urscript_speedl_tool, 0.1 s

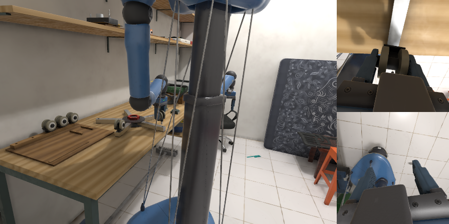R 428 355 1364, 0 100 0, 100 0 -3, 76. L -35 387 1200, 0 100 -1, 50 1 86, 57. Base. Camera 483, 1 29 96, 100 -5 0

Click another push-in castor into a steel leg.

speedl(in_tool([0.000, 0.000, 0.000, 0.00, 0.00, 0.00]), a=5) # right
rq_move(49) # right
speedl(in_tool([-0.013, -0.001, 0.020, 0.00, 0.00, 0.00]), a=5) # left
rq_move(126) # left
set_base([0.000, 0.000, 0.00])
